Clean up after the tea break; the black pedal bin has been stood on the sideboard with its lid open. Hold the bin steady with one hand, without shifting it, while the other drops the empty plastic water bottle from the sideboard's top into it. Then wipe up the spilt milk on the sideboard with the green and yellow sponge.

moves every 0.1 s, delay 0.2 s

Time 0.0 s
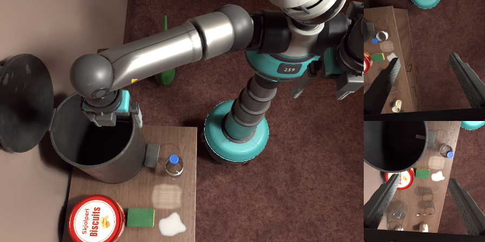C571 R468670306500600500600500497080e524627339 L571647314500600500600500497080e620621344

hold
R500502500 L500502500
R500509500e500509500 L500509500e500509500
R500517500e500518500 L500517500e499518500
R500523500e500522500 L500523500e501522500
R500526500e502521499 L500526500e504521499
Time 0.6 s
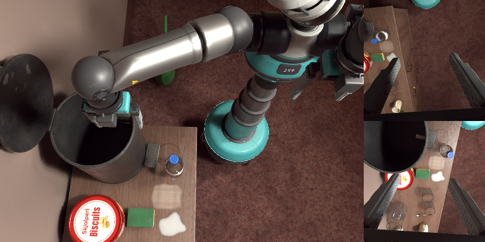C571 R468673306500600500600500497080e524628339 L571650314500600500600500497080e621622344

R500525500e502521499 L500525500e504520499
R500520500e500520500 L500520500e500520500
R500519500e500520500 L500519500e500520500
R500520500e500520500 L500519500e500520500
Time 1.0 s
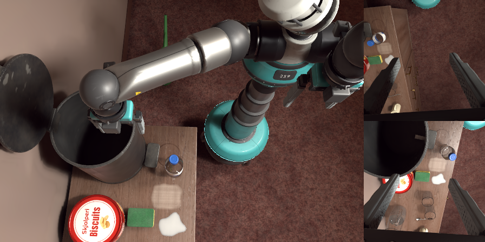C571 R468684306500600500600500497080e525638338 L571660314500600500600500497080e622632344

R500518500e499520500 L500518500e499520500
R500513500e497519502 L500514500e495520501
Re498512502 Le495512501
hold
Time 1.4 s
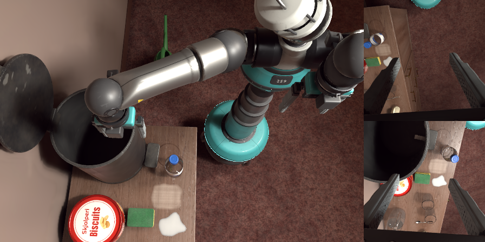C571 R468692306500600500600500497080e524646338 L571668314500600500600500497080e621641344

hold
hold
hold
R494501510502491501500 L489515497503493502500
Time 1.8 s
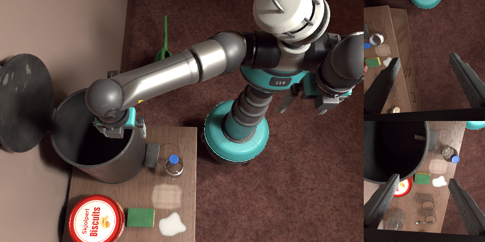C571 R468692306500600500600500497080e524649339 L571669314500600500600500497080e620644344

R488501521503481503500 L477531494506486505500
R484501526503476504500 L468540492509481506500
R483500529504474505500 L465543491510479507500e495510484
R483500530505473505500 L464545491509479508500e494510485
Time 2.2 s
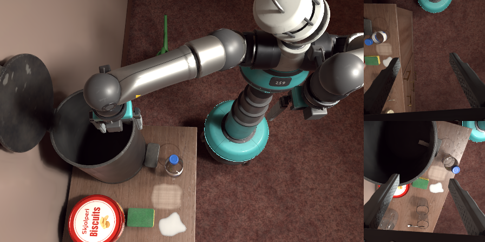C571 R464693312497600502599503516080e524648341 L564678312495600506599505511080e620645341

R483500530505472505500e503493512 L464544491509479508500e495512484
R482501530504472505500e505497505 L463544490509478508500e493514482
R482501529504472505500e506499500 L463544489509478508500e492515482
R482500529505473505500e505500499 L463544489509478508500e491517483
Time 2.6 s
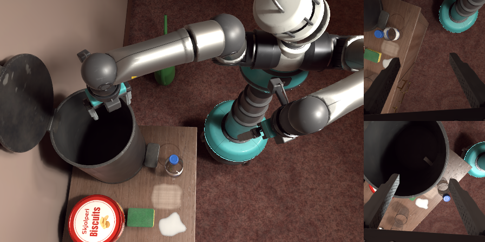C571 R456693325488599505584507554080e524645347 L548697308480597516590511543080e617650334

R482500529505473505500e504499500 L463544489510479508500e490518483
R482504528505472505500e502500499 L463544488509479509500e489519484
R483508527505472505500e501501499 L463544488509478508500
R484514524505472504500e499501499 L465545489509478508500
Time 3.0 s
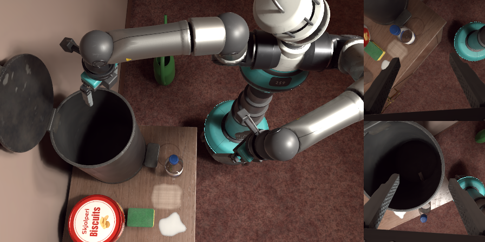C571 R448693337478598504554508584080e526644347 L532717303464591521569511571080e612658326

R485520519504473504500e498499501 L467545491509478508500
R487525513504474505500e498499503 L471546493509479508500
R490526507504475505500e499499503 L476544495508481507500
R494523502504478504500e499500500 L483537498506484506500
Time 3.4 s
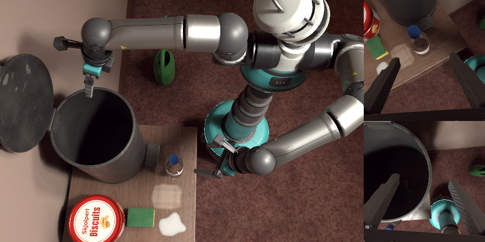C571 R441701347471596500515505599080e526644347 L517737299447583519541506591080e606668320

R497518500503484503500e499501498 L488528500504488504500
R499510500502491501500e499501498 L494515500502493502500
Re499501499 L499505500
R500500500
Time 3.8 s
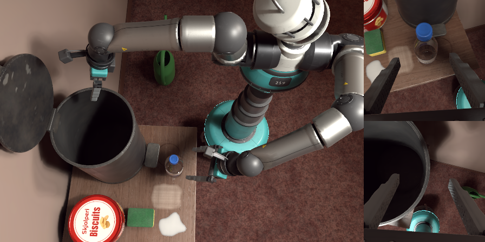C571 R439710348466594495486500599080e525644348 L510752298438577514521499598080e603676316

hold
R499502500500500500464 L498502500
R496511500 L489516503e493517494
R492522501 L479532507e486532491
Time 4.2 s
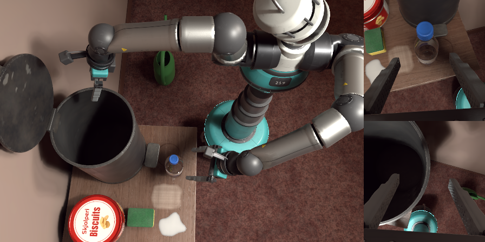C571 R438710348466594495485500599079e525644348 L510752298437577513520500598080e603676316

R490527501 L473540509e480539494
R491526501 L473540508500500501500e479542497
R493521501 L477535506e482539500
R495516500 L483526504e487531501
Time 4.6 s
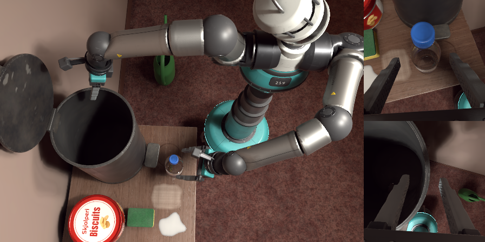C571 R435719348467594495485500599044e520645347 L501766301437577513520500598080e597688313

R497509500 L490514502
hold
R500500500
L501500500
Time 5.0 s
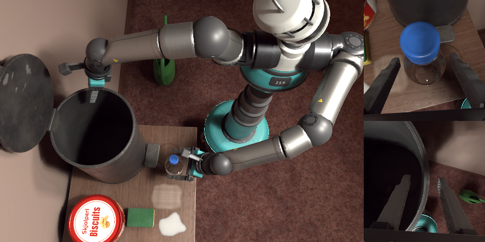C571 R433725348467594495485500599044e516647347 L495775302437577513520500598080e591702313

R500500500500500500460 L500500500500500500475
R500500500500500500460
R500500500500500500460
R500500500500500500467
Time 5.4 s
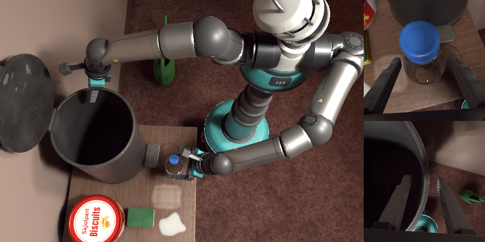C571 R433725348467594495485500599037e516647347 L495775302437577513520500598072e591702313

R500500500
hold
hold
L500500500500500500492
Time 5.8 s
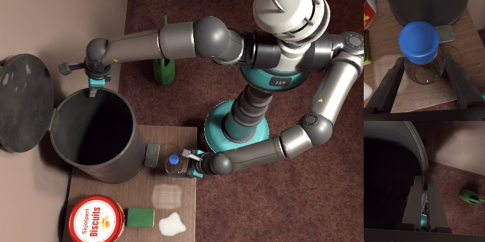C571 R433725348467594495485500599006e516647347 L495775302437577513520500598062e591702313

L500497500
L500482500e504491499
L501465501500500501500e509481498
L501453501500500503500
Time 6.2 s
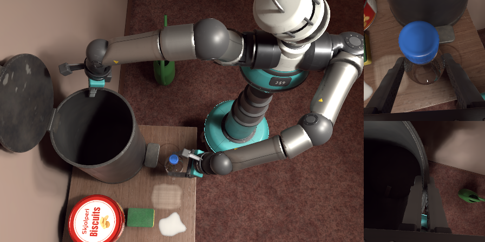C571 R433725348466594497486499599006e516647346 L495774302437577513520500598062e591701313

L501447503501499505504
L502445505502498508500
L502444506502498511500
L502444506502498512500
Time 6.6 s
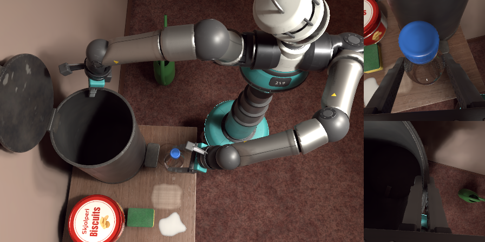C571 R433725348466594497486499599006e516648346 L495753303432573512518501598062e597690313

L503444507502498513500
L503444508502498514500
L503444507502498514500
L503444507502498513500
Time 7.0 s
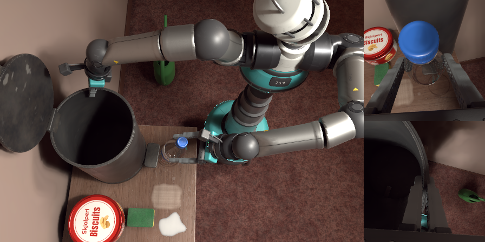C571 R433725348466594497486499599006e516648346 L497728306420558511515502599062e608680312

L503444507502497513500
L502444508502497514500
L499444509502498515500
L490450511502497517500
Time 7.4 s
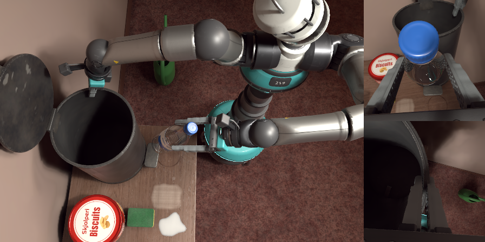C571 R433725348466594497486499599006e516648346 L498703309409541509510502599062e618673314

L479459514502497518500
L467475516502497517500
L460491514502497516500
L459513509502498511500
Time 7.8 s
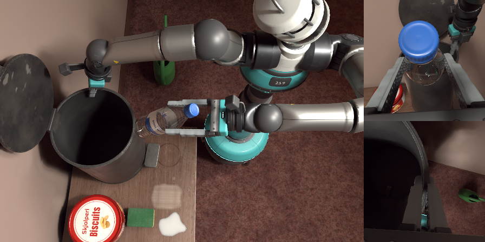C571 R433725348466594497486499599006e516648346 L492683314401516505506501600062e619669315

L462530504
L465537502500499501500
L469537502
L475532502
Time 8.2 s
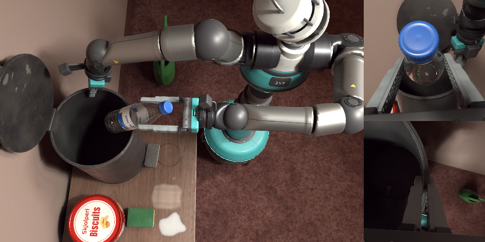C571 R433725348466594497486499599006e517648346 L474690318400504503503500600062e603678315

L481524501
L490513500
L497504500
hold
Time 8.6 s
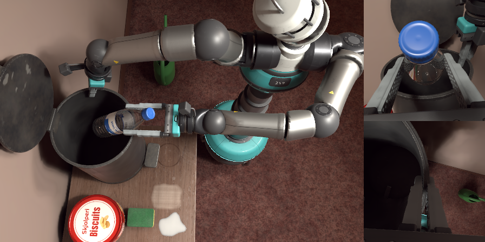C571 R433725348466594497486499599006e517648346 L464703318400504503503500600062e591691316

hold
L500500500500500500518
hold
hold
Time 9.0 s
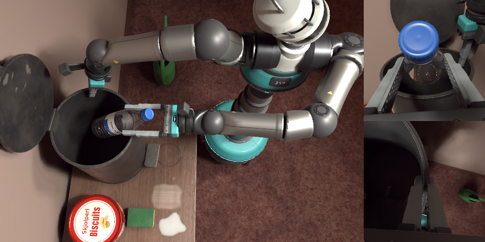C571 R433725348466594497486499599006e516648346 L463703318400504503503500600062e590692316

hold
hold
hold
L510494499
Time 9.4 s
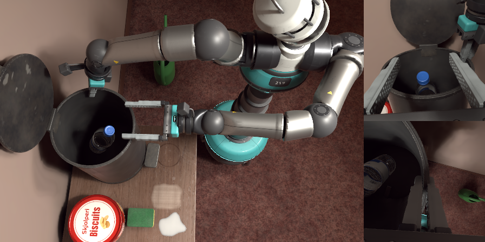C571 R433725348466594497486499599006e516648346 L463703318400504503503500600080e590692316

L526484497
L540478491
L548478485
L553480480
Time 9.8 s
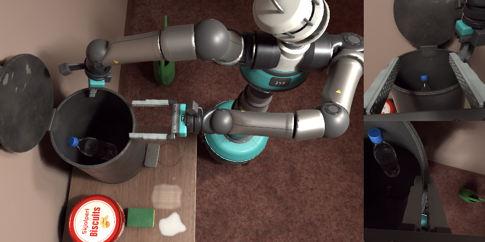C571 R433725348466594497486499599006e516648346 L471699317400504502502500600080e595687314

L554482477
L554483476
L554484476
L553484476
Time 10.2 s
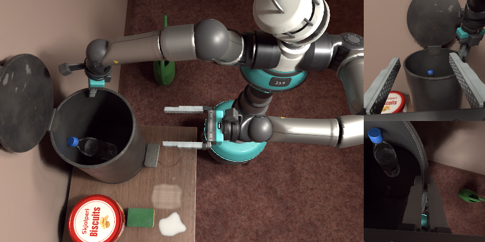C571 R433725348467594497486499599006e516648346 L494690309400504502502500600080e618682309

L553484475
L554484475e547519503
L554484475e543519506
L554483476e538518508
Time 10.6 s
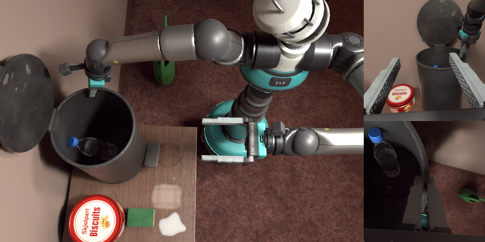C571 R433725348467594497486499599006e516648346 L518683298400504502502500600080e641687308

L553484475e534515510
L552484476e529511511
L550484477500501501500e525511511
L544486480
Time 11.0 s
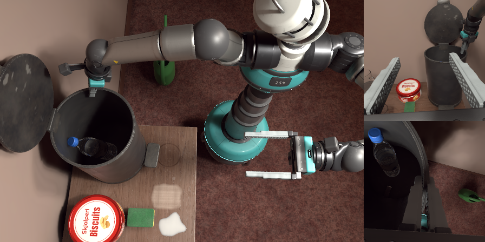C571 R433725348467594497486499599006e516647346 L542676288400504502502500600080e659694312

L535490484
L522493490
L509497495
hold
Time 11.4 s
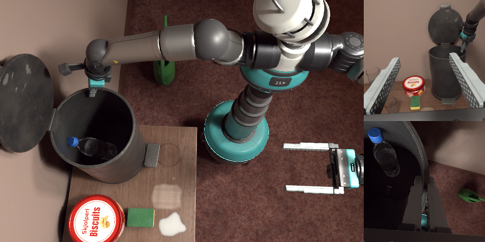C571 R433725348467594497486499599006e516647346 L560671280400503503503500600080e667697316

hold
L500500500
R500499499499499501540
R500499499499499501540
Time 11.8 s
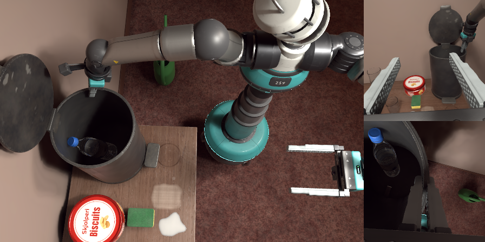C571 R433725348467594497486499599006e516647346 L561670280400503503503500600080e668698316

R501499500499498500540
R500499500499499500540
R504490499499500500540
R511472497500500500540
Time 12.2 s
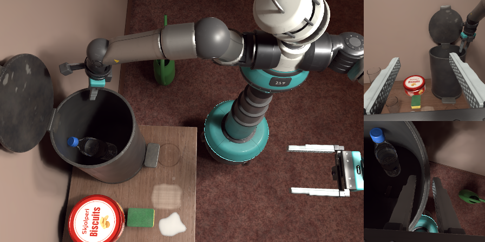C571 R433725348466594495485500599031e517647347 L561670280400503503503500600080e668698316

R518462487500500500536
R524463471500501500500
R524475456500502501500
R523489446
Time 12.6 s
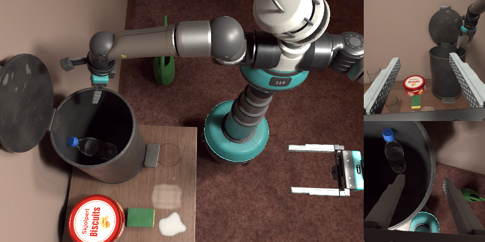C571 R439713344466594495486500599067e524645346 L561670280400503503503500600080e668698316

R521498442500502500500
R520501441500502500500e516517476
R519502440500502501500e513517479
R520502441
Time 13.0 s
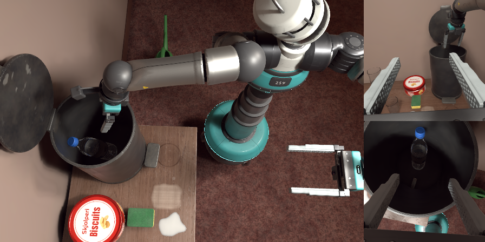C571 R449708321465594496489500599080e536650335 L561670280400503503503500600080e668698316

R520502441499501500500
R519502440499502500500
R519501440499502501500
R520501440499502501500
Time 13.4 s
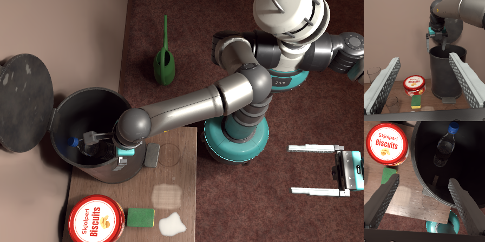C571 R459709295464593497491499600080e540659326 L561670280400503503503500600080e668698316

R519503444
R515505451499501500500
R513506456499501500500
R511512463499501501500
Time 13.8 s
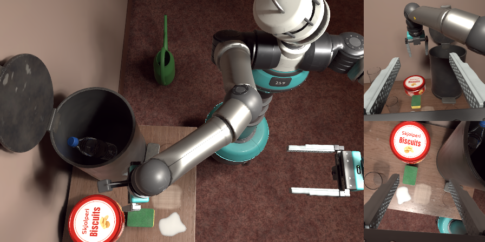C571 R468710270463593498494499600080e537669318 L561670280400503503503500600080e668698316

R509521471499501501500
R508525474499501500500
R505530480
R501538490500501500500
